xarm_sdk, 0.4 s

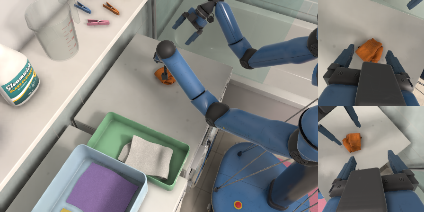R 629 -290 998, 49 51 -71, 82 -54 17, 94. L 638 -145 950, 10 -45 -89, -99 -8 -7, 94. Base. Camera 342 693 1995, 20 -49 -85, -93 -38 0
right.set_servo_cartesian([629.3, -290.5, 998.5, 166.3, -43.3, 66.1])
right.set_gripper_position(850)
left.set_servo_cartesian([638.4, -144.9, 949.6, -175.2, -27.4, -87.5])
left.set_gripper_position(850)
base.move(0.0, 0.0, 0.0)

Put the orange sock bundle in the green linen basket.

right.set_servo_cartesian([629.4, -290.4, 998.5, 166.3, -43.3, 66.1])
left.set_servo_cartesian([644.3, -145.2, 924.7, -178.9, -27.5, -90.4])
base.move(0.0, 0.1, 0.0)
